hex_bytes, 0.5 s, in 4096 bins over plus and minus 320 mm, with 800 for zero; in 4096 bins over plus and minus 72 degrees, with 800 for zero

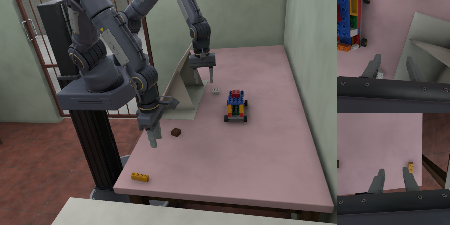R -117 541 764, 0 100 0, -29 0 -96, 36. L 89 534 1168, 0 100 0, -99 0 12, 53. Base. Camera 1417, -7 50 86, 99 14 0

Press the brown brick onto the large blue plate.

6A194E9F07FC7F48A5AB0B2F8A470C8017FD6C98468007FF801
